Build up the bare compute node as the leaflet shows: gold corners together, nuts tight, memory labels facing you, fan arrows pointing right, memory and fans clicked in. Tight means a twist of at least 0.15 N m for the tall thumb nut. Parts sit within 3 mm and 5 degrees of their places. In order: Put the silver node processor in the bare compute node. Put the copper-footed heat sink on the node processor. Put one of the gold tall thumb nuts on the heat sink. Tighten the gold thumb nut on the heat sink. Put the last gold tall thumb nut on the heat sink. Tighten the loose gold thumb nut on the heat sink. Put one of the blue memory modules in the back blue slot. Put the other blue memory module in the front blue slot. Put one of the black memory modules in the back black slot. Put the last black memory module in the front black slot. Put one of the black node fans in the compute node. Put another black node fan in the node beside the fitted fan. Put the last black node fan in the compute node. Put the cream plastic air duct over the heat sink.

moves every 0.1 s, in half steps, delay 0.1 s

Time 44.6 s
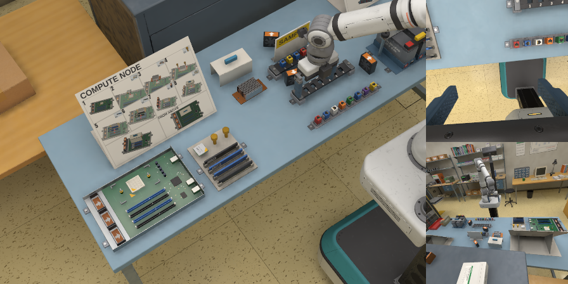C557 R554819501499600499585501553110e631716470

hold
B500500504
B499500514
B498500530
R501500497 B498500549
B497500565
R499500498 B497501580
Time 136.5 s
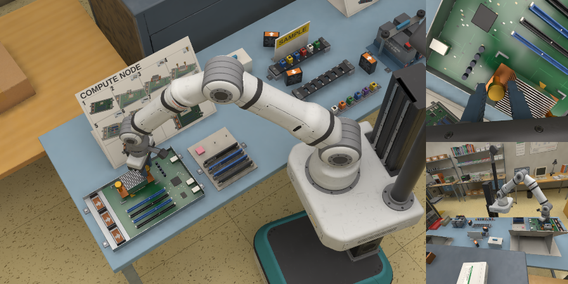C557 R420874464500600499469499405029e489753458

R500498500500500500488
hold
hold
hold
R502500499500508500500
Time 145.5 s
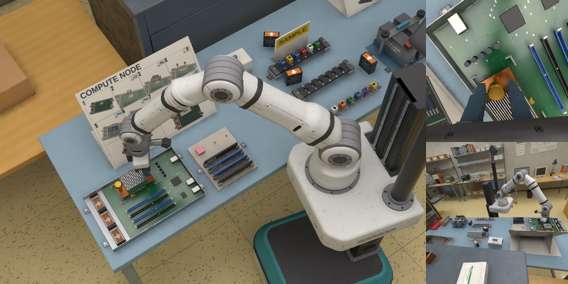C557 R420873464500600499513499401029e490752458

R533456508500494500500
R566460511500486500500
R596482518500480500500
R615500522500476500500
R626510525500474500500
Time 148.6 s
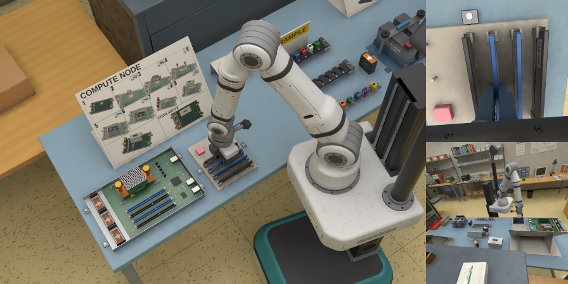C557 R484883476500600500555500417005e510735469

hold
R500478500
R499454498
R492436495
R478434488
R441448471
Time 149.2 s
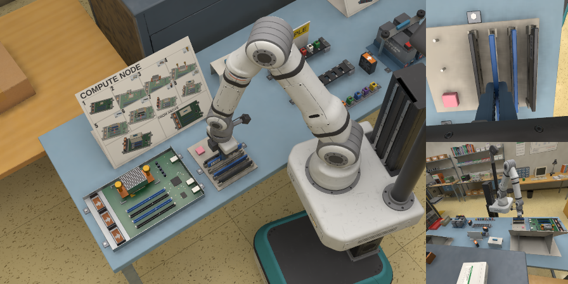C557 R482871475500600500555500417005e520728464

R409466453
R390476441
R384478438
R384478438
R384480438
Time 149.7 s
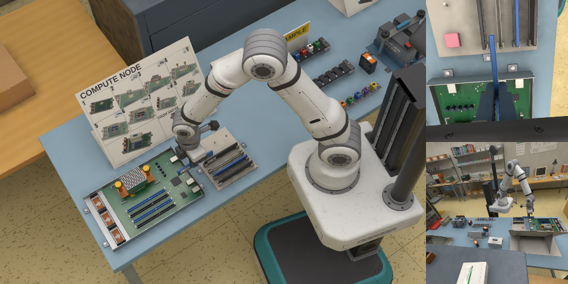C557 R454863460501600500555499417005e512732455

R384486438
R384492438
R385498440
R394510444
R428540460
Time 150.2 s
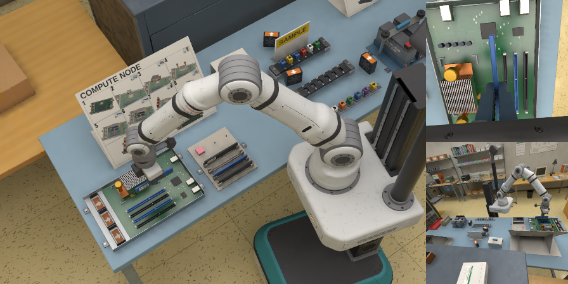C557 R424862443501600499555499417005e496745448

R464568480
R487570494
R497554499
R503530501
R503510501
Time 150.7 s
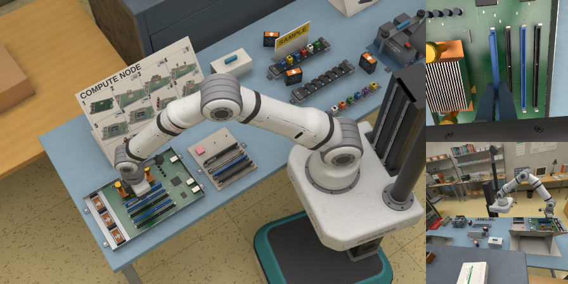C557 R419877441500600499555499417005e487755446

hold
hold
R500508500
R500516500
R500520500
R500518500
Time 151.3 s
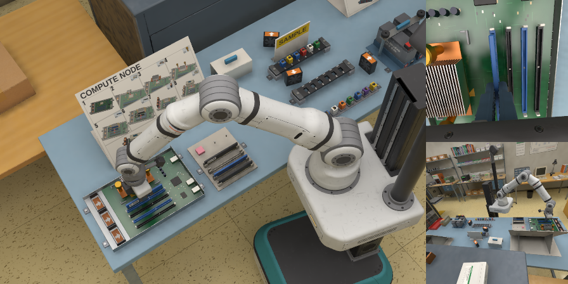C557 R419879441500600499555499417005e486757446

R501518502
R501518502
R502520499500500500500
R502526499
hold
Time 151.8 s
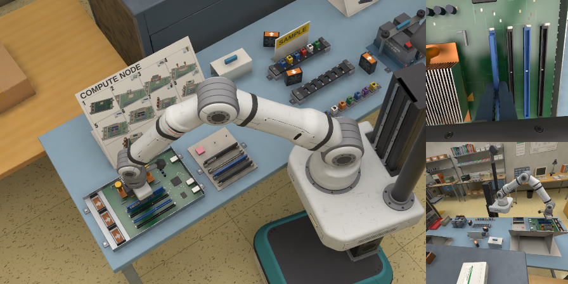C557 R419882441500600499555500417005e485758446

hold
R500516500
R500506500
R500500500
R500494500
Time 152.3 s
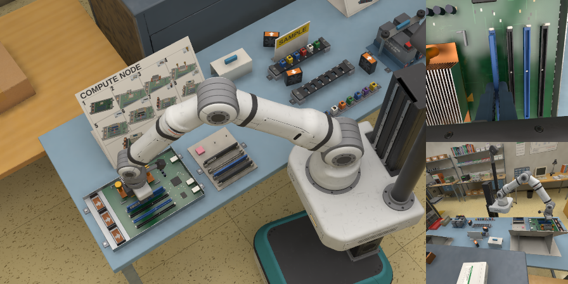C557 R419882441500600499555499417005e485758446

hold
R500492500
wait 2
R500492500500500500510
R500492500500500500509
hold
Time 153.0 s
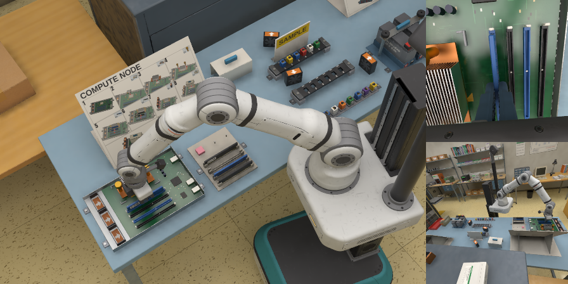C557 R418881441500600499555499416009e485757446

R503496501
R503492501
R503472501
R519458507500500500505
R544458517
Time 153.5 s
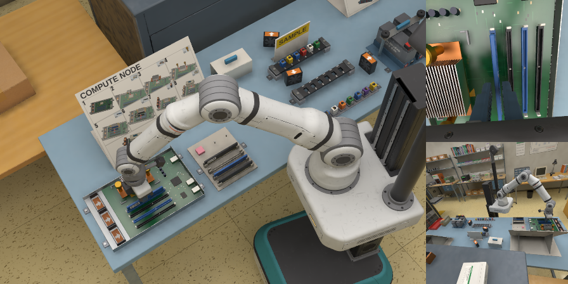C557 R420876441500600499555499417014e488753446

R571470531
R596484541
R610494547
R615496548
R615496548
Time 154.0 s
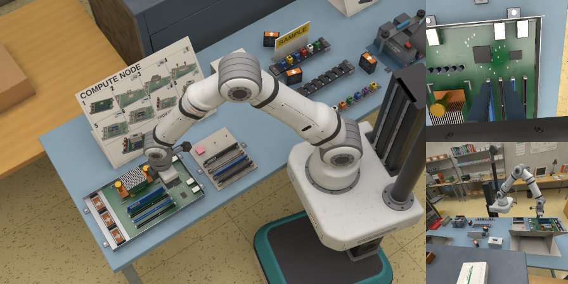C557 R445871452499600499555500416019e502739452

R614498547
R614498547
R614498547
R611498546
R606500545
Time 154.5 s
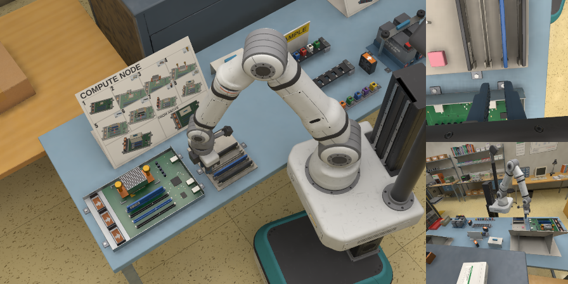C557 R472871463499600499555500416019e514730457

R583508535
R552522522
R522522510
R507512503
hold
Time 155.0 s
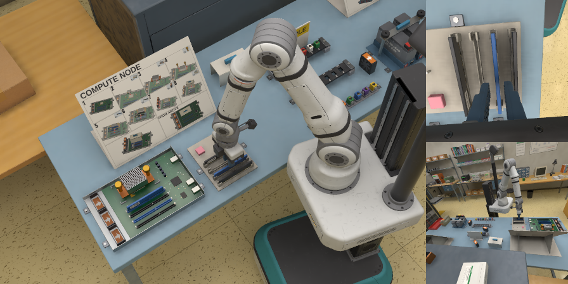C557 R488874470500600500555500416019e519728463

hold
hold
R500518500
R500534500
R499540498
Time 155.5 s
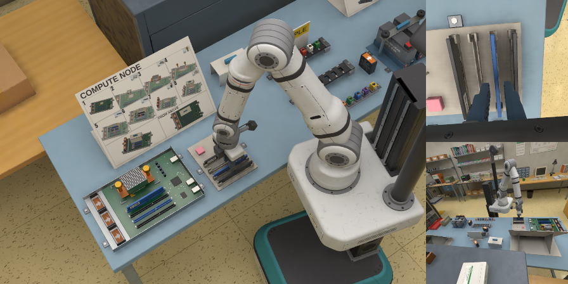C557 R488878470500600500555500416019e515730464

R499536498
R502522499
hold
hold
R500498500500500500481
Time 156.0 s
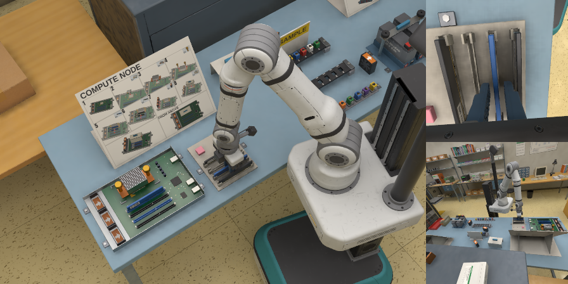C557 R488883470500600500555500416019e510734465

hold
hold
hold
hold
hold
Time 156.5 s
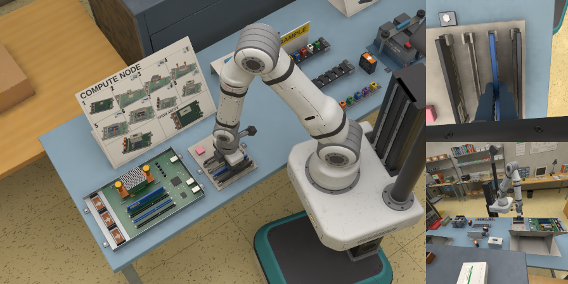C557 R488883470500600500555500416005e510734465

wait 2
R501478502
R500456500500498500500
R495440496500490500500
R485440491500476500500
R464456480500450500500
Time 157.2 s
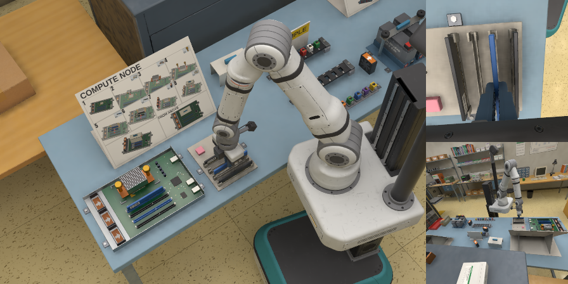C557 R487873469500600500559500419005e521727461

R449478471500426500500
R440492464500412500500
R436498462500406500500
R436498462500406500500
R436498462500406500500
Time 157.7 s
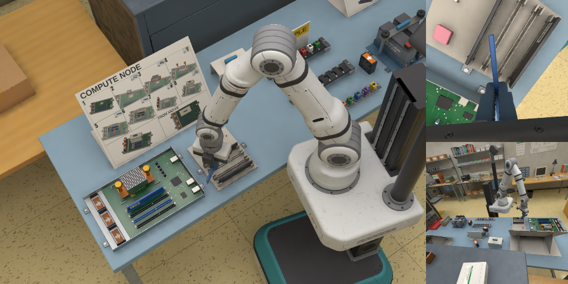C557 R475869462500600500596500472005e518728457

R436498462500406500500
R436498462500406500500
R436498462498406501500
R436498462498404501500
R436498462500404500500
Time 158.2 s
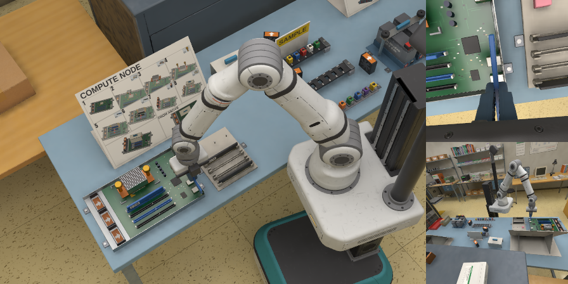C557 R457868451500600500583500556005e510733451

R435498460500406500500
R436500462500406500500
R436500462500406500500
R436500462500406500500
R439502463498406501500
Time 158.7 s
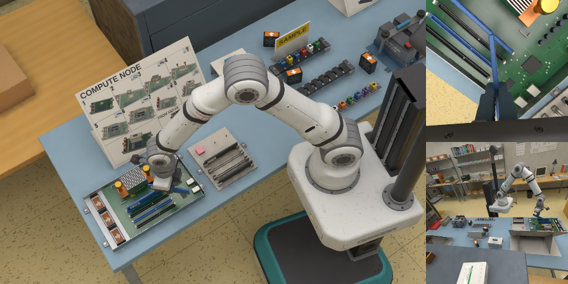C557 R438868440500600500501500600005e500741445

R444514467498416501500
R454526472500434500500
R473538484500460500500
R491540494
R500526500
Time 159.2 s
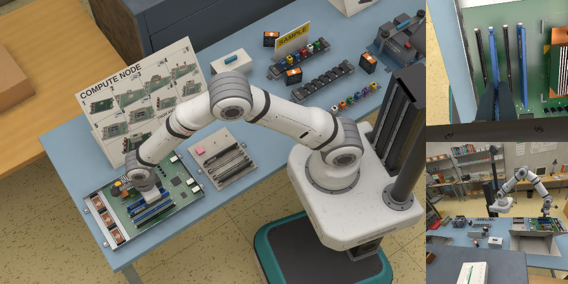C557 R427875433500600499445501584005e491750442

hold
R500500500500500500500
hold
hold
R502508499
R502516499
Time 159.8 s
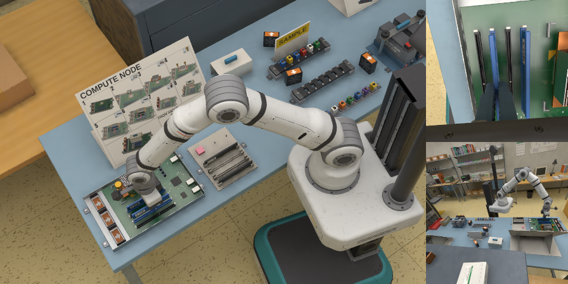C557 R427877433500600499445501584005e491751442

R500520500
R500518500
R501518502
R500518500
R500518500
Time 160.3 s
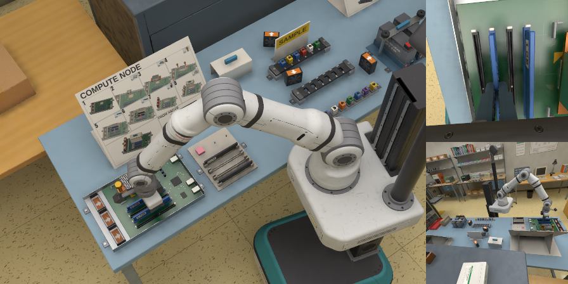C557 R427882433500600499445501584005e489753441

R500524500
hold
hold
R500516500
R500506500
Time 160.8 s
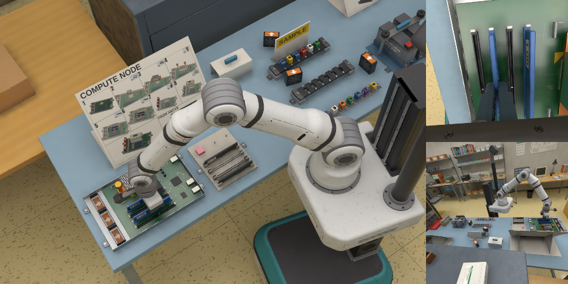C557 R427882433499600499445500584005e488754441

R500500500
R500494500
R500492500
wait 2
R500492500500500500510
R500492500500500500509
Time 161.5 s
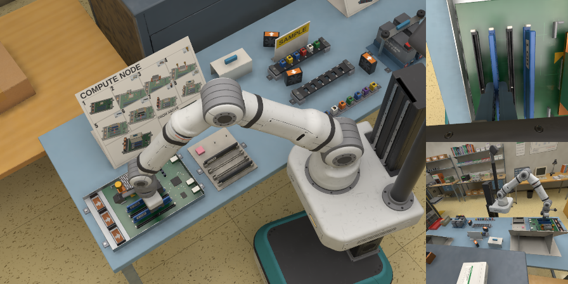C557 R427882433500600499445501584005e489753441

hold
hold
hold
hold
R503490501
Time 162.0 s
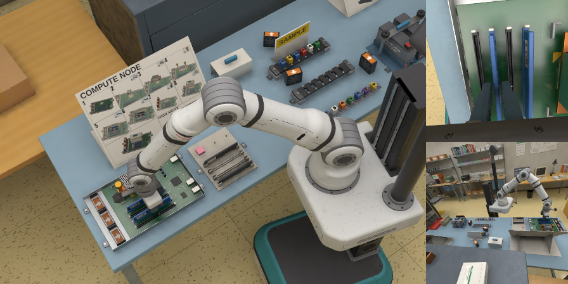C557 R427881433500600499445501584014e489753441

R503472501
R514458510500500500505
R532458529
R556468552
R578484572
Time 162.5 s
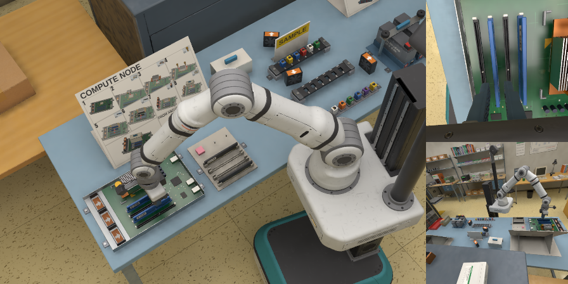C557 R434872439499600499445500584019e496744445

R589494581
R591498582
R591498582
R591498582
R590496583
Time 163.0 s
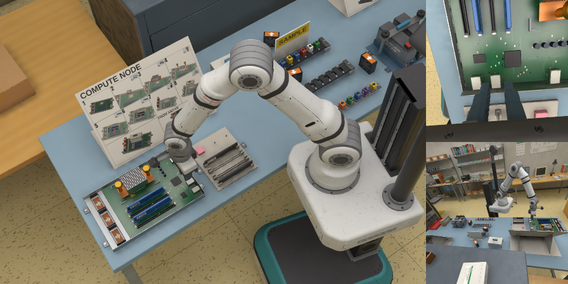C557 R458871461499600499445500584019e508734457

R590496583
R589498581
R585502576
R567510562
R541520538
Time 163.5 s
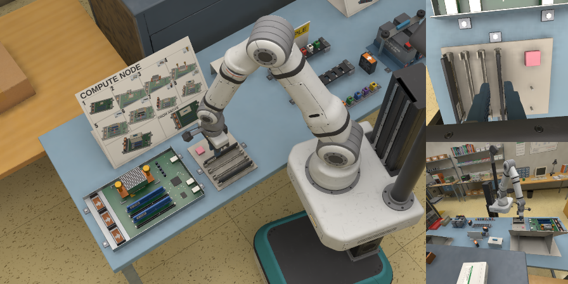C557 R480872481499600499445500584019e519729468

R518522517
hold
hold
R500500500
hold
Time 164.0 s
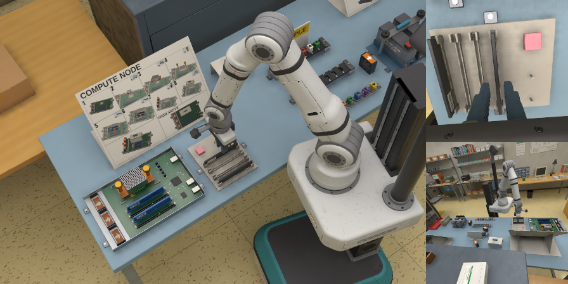C557 R482874484499600500445500584019e518730470

R500510500
R500526500
R500536500
R497538499
R500528500
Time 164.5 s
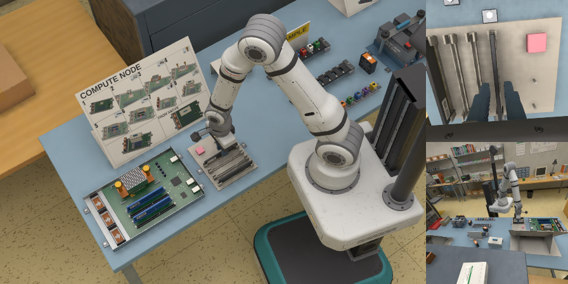C557 R482880484500600500445500584019e513733472

R500514500
hold
hold
R500498500500498500481
hold
R500500500500500500500
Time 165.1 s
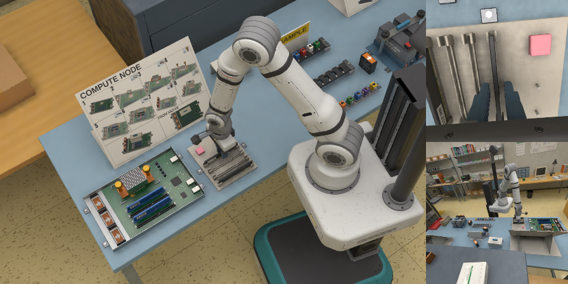C557 R482883484500600500445500583014e510736473

hold
hold
hold
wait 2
R500478500
R499456498
